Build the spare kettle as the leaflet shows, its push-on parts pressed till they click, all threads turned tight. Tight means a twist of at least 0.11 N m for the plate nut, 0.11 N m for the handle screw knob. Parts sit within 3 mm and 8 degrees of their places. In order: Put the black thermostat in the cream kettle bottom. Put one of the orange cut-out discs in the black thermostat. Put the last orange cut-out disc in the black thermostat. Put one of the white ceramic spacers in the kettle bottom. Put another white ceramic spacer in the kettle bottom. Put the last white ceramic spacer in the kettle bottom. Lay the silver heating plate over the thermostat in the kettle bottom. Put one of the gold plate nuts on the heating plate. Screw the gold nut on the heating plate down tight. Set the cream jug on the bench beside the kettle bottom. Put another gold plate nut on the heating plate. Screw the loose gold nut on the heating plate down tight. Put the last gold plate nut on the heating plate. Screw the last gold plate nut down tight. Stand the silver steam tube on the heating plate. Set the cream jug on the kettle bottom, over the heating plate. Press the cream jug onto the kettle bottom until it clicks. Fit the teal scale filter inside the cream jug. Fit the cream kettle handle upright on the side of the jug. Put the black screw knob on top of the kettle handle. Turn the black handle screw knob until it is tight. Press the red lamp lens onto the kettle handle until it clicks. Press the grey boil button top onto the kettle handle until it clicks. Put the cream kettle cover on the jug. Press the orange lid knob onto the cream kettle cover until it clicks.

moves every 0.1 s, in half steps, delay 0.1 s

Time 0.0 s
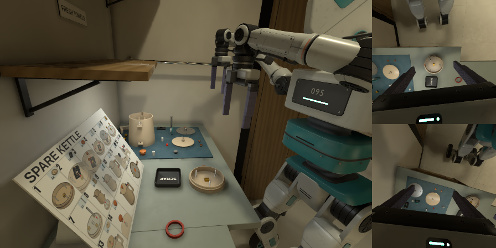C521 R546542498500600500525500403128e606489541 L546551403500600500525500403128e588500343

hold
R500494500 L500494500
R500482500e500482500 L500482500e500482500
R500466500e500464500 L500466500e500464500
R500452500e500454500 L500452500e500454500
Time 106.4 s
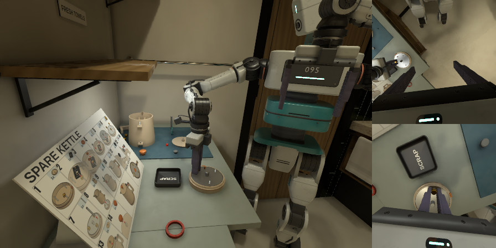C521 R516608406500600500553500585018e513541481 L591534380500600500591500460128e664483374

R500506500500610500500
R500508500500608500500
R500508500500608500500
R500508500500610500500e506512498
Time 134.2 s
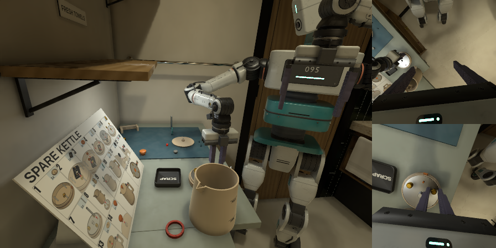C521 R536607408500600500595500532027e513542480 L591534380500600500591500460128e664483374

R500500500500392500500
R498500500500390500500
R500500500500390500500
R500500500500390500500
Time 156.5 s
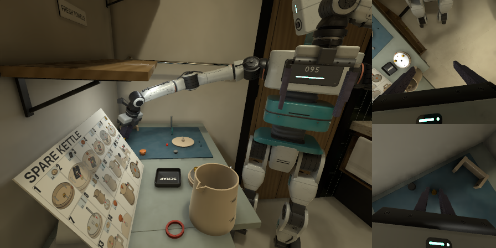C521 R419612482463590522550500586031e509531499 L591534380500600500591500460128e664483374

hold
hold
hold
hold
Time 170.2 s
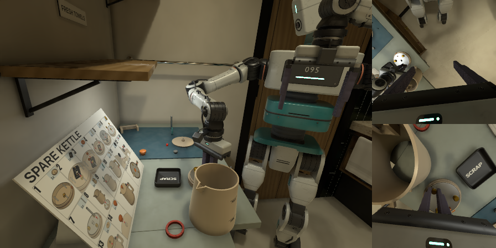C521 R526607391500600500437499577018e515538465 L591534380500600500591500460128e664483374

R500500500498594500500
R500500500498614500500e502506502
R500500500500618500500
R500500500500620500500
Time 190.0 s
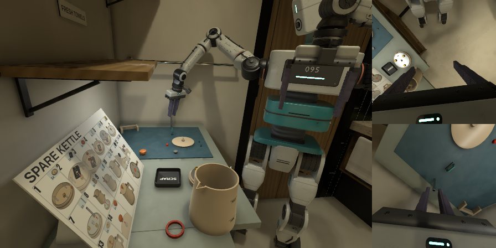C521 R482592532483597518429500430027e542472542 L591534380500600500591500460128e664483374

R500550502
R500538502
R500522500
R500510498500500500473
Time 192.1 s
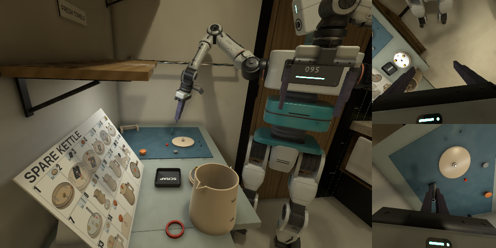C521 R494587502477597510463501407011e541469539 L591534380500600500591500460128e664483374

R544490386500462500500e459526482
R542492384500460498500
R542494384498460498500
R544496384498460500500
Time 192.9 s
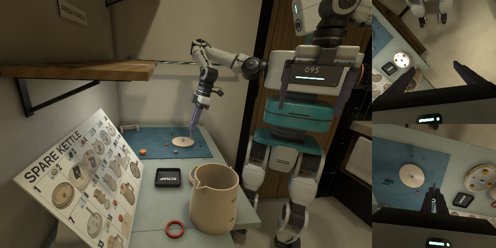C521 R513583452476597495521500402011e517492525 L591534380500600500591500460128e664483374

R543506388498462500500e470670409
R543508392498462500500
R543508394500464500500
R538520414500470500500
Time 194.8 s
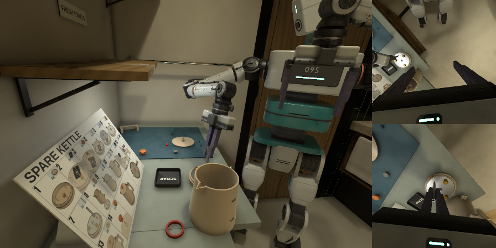C521 R528594413481597484565500424011e512541493 L591534380500600500591500460128e664483374

R500516500
R500514500
R500510500
R500506500
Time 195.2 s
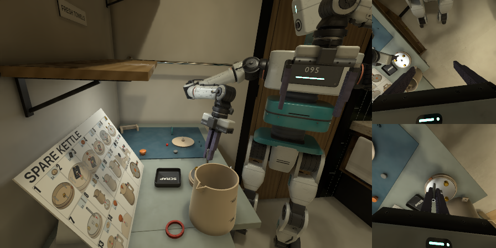C521 R528597413481597484565500424011e512541493 L591534380500600500591500460128e664483374

hold
hold
R500500500
hold
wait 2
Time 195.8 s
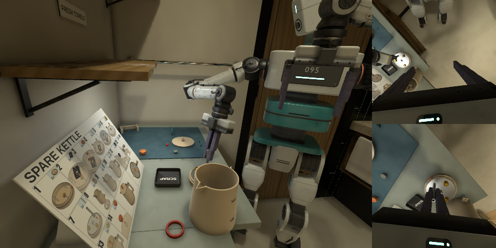C521 R528597413481597484565500424011e512541493 L591534380500600500591500460128e664483374

R500500500500500500511
hold
hold
hold
R500498500
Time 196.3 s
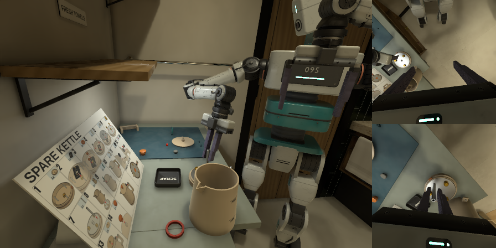C521 R528597413481597484565500424022e512541493 L591534380500600500591500460128e664483374

R500490500
R500474500
R500450500502502498500
R500432494504506496503
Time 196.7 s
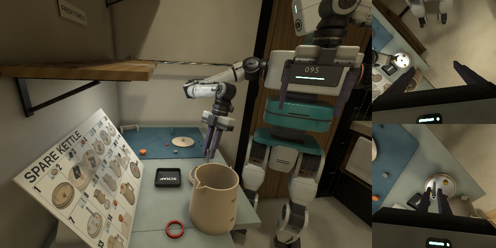C521 R528593414481597484565500424022e512541493 L591534380500600500591500460128e664483374

R499426482504514494500e494482452
R496436464506520492500e495474432
R491454440508524490500e498468416
R490468420507526488500e503462406
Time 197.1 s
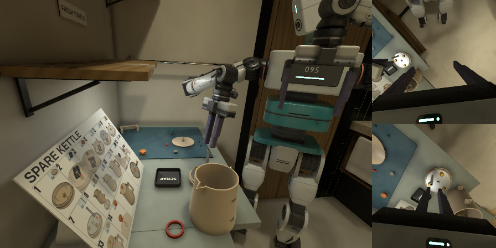C521 R527578408485598490555500417025e511537483 L591534380500600500591500460128e664483374

R489472406507528488500e511454397
R489472400505528488500e517448401
R489474404503528488500e522448413
R490482420502524490500e526466427
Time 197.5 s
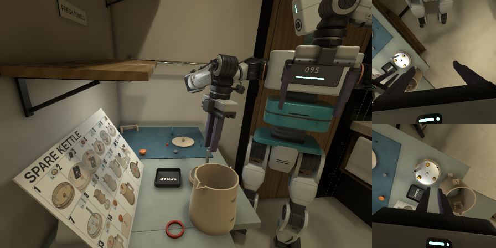C521 R525572388494600498537501407025e513527462 L591534380500600500591500460128e664483374

R491502440502518492500e526488449
R494520462500512494500
R497528482498508496500
R500524496
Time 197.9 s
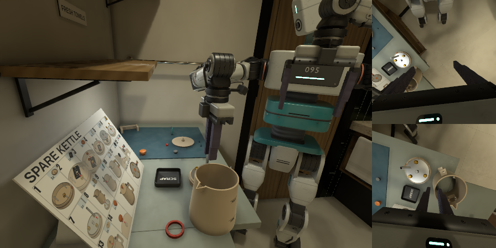C521 R523573376500600501525501403025e518523449 L591534380500600500591500460128e664483374

R500512500498502500500
hold
hold
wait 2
R500506500
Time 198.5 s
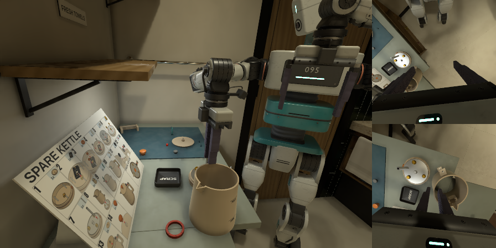C521 R523575376500600500523500403025e518524450 L591534380500600500591500460128e664483374

R500514500
R498528500
R498536500
R498534500502498500500
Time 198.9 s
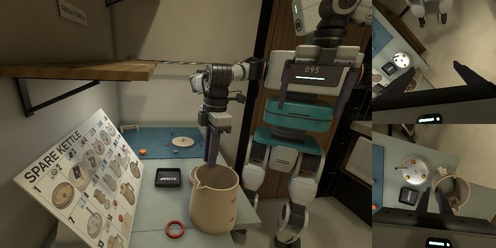C521 R523580376500600500523500403025e518526450 L591534380500600500591500460128e664483374

R498528500
R500516498
R500506500500500500475
hold
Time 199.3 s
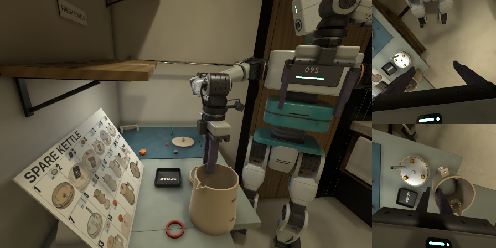C521 R523585376500600501524501403025e519528450 L591534380500600500591500460128e664483374

R500500500
hold
hold
hold
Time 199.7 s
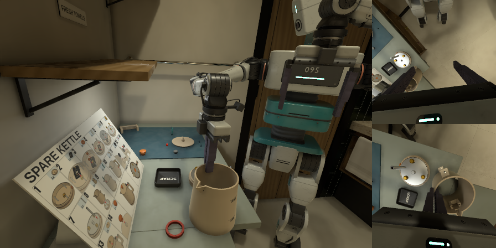C521 R523585376500600501524501403005e519528450 L591534380500600500591500460128e664483374

R500498498498500500500
R500488498
R500472502498496500500
R497448514498484500500
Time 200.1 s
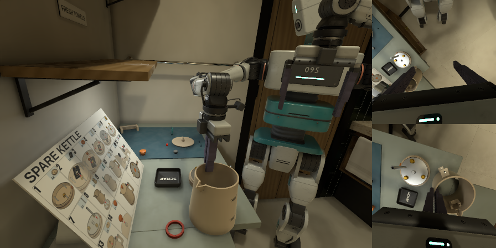C521 R523583376500600501524501403005e519528450 L591534380500600500591500460128e664483374

R493428528498472500500
R487418553498464500500e468458544
R482416573500458500500e459438568
R478414581500456498500e462430576
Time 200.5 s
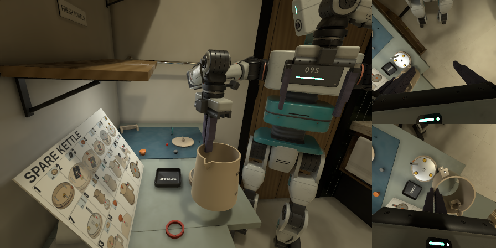C521 R521568385499600500546500411005e515522455 L591534380500600500591500460128e664483374

R480412581500456498500e472434573 Le498500500
R482424581500458498500e480444573 Le498500500
R482440577500460500500e484464573
R483472565500468500500
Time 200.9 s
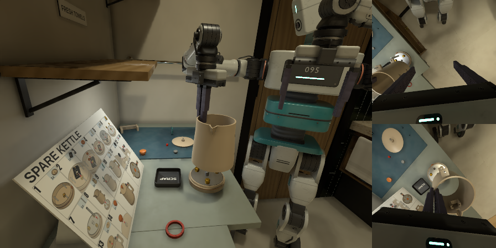C521 R516551402500600500572500431005e508508471 L591534380500600500591500460128e664483374

R488502547500478498500
R493520526502486498500
R498522508500492500500
R500514500
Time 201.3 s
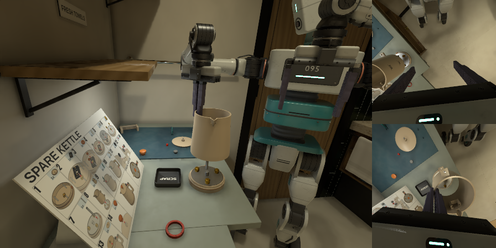C521 R514552411500600500582500443005e506508482 L591534380500600500591500460128e664483374

R500504500
R500498500500500498500
hold
R502498500
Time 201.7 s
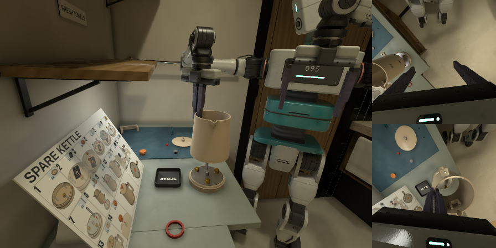C521 R514553411500600500583500444005e506508482 L591534380500600500591500460128e664483374

hold
hold
hold
R502504498502500500500
R504510498502502502500
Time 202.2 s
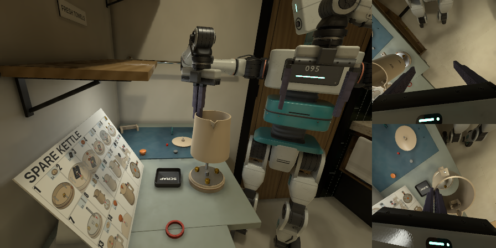C521 R514553411500600500583500444005e506508482 L591534380500600500591500460128e664483374

R502516498502502502500
R502522500
R500536500
R500550500
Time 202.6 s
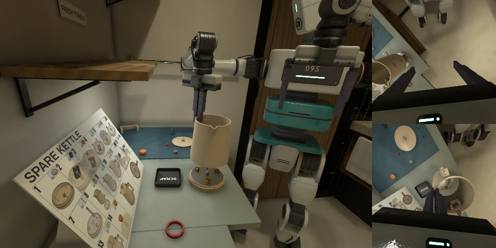C521 R515558411498600502582503443005e506509481 L591534380500600500591500460128e664483374

R500562500
R502566500
R502558502
R500544500
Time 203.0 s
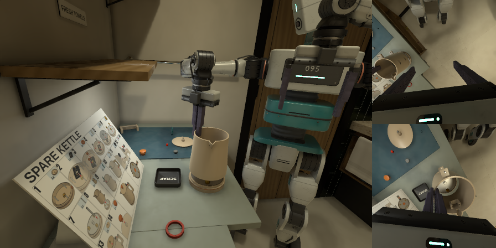C521 R515572411498600502582503443005e506513483 L591534380500600500591500460128e664483374

R500532500
R502522500
R502516500
R500510500
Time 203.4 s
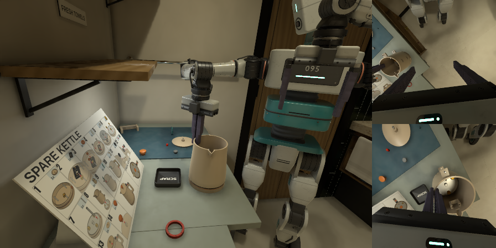C521 R515579411498600502582503443005e506516484 L591534380500600500591500460128e664483374

R500504500
hold
hold
R500500500
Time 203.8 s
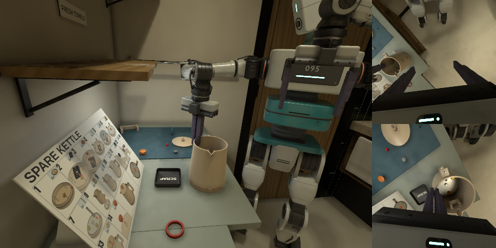C521 R515579411498600502582502443005e507516484 L591534380500600500591500460128e664483374

hold
hold
hold
R500498500
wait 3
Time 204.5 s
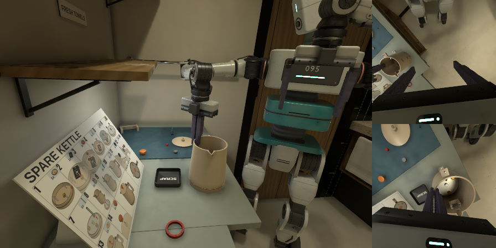C521 R515579411498600502582502443005e507516484 L591534380500600500591500460128e664483374

R500500500500500500516
hold
hold
hold
R500498500
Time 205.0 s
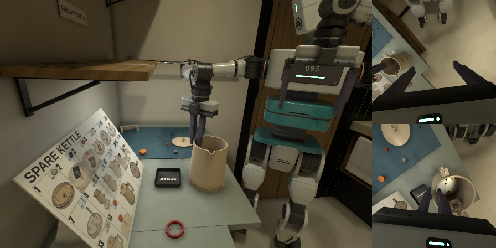C521 R515579411498600502582503443021e507516484 L591534380500600500591500460128e664483374

R500492500
R502482500
R502466500
R506458496500498500540
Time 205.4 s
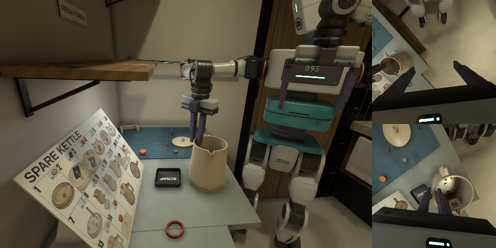C521 R515577411498600502582502443021e506516484 L591534380500600500591500460128e664483374

R517470487500494500540
R531488478500488500540
R545498470498482498540
R550502465498478496540
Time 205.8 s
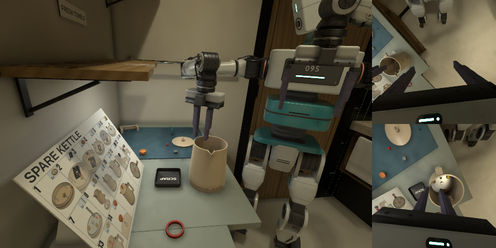C521 R520571407498600501586502448044e507515480 L591534380500600500591500460128e664483374

R541504474498482498540
R525502483498490498540
hold
R502500498500498500500
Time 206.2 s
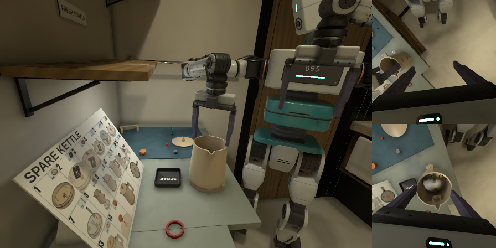C521 R527572402500600500591500458113e508516474 L591534380500600500591500460128e664483374

hold
R500502500
R500508500
R500514500
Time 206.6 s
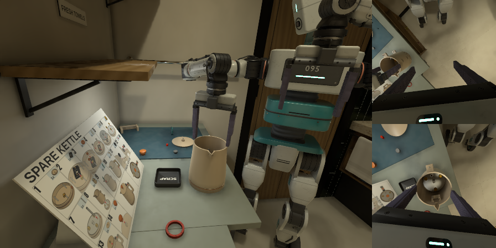C521 R527572402500600500591500459113e508516474 L591534380500600500591500460128e664483374

R500520500
R500526502
R500532502
R498538502
